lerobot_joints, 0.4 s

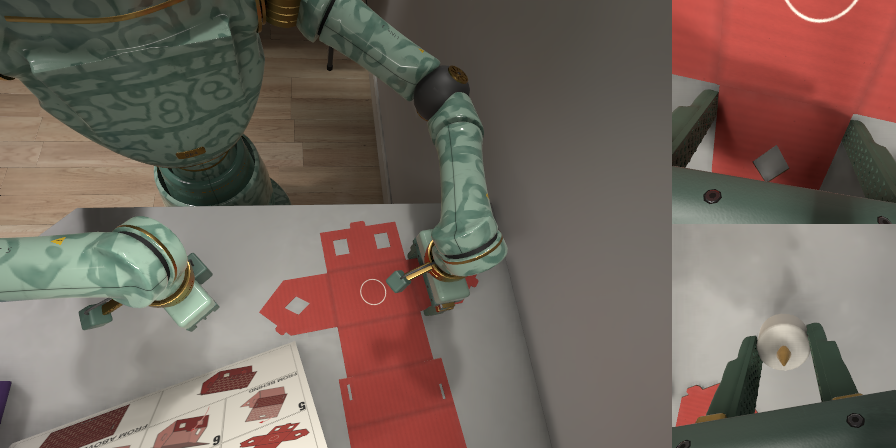R joints 112 18 -98 95 -113 101 -69, 500 -38 59, -1 0 -100, -91 -41 1, 35. L joints 80 45 -58 81 115 -127 -25, 591 333 13, 1 2 -100, -99 17 -1, 95. Torso joints 225. Base. Camera 664 85 632, -34 21 -92, 36 93 8
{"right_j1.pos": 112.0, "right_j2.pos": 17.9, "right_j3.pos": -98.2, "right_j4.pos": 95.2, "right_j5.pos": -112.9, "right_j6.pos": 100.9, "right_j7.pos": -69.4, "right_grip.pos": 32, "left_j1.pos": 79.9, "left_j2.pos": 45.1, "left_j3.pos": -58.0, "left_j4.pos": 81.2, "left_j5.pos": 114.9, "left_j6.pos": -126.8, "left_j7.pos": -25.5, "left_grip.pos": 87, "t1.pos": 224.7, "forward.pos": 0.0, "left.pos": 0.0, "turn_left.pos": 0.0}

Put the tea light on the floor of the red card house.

{"right_j1.pos": 112.0, "right_j2.pos": 14.5, "right_j3.pos": -97.6, "right_j4.pos": 93.1, "right_j5.pos": -113.0, "right_j6.pos": 101.5, "right_j7.pos": -66.0, "right_grip.pos": 25, "left_j1.pos": 78.3, "left_j2.pos": 52.5, "left_j3.pos": -62.5, "left_j4.pos": 99.9, "left_j5.pos": 118.8, "left_j6.pos": -123.9, "left_j7.pos": -4.1, "left_grip.pos": 86, "t1.pos": 224.3, "forward.pos": -0.3, "left.pos": 0.0, "turn_left.pos": 0.0}
